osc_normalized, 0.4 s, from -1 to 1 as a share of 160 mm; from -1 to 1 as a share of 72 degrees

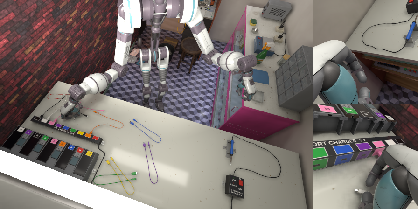R 447 -737 7, 10 1 -99, 15 -99 0, 4, tips 25 41 131, 27 76 133, 9 54 85. L 621 482 203, 0 1 -100, -94 -34 -1, 2, tips 24 -42 133, 27 -75 135, 9 -54 93. Base. Camera 1068 -282 1102, -48 15 -86, 22 97 5

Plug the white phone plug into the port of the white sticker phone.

[-0.117, -0.027, 0.159, 0.000, 0.000, 0.000, 0.80, -0.003, -0.031, 0.020, -0.004, 0.033, 0.020, 0.000, 0.007, 0.058, 0.000, 0.000, 0.000, 0.000, 0.000, 0.000, 0.96, 0.000, 0.000, 0.000, 0.000, 0.000, 0.000, 0.000, 0.000, 0.000, 0.000, 0.000, 0.000]
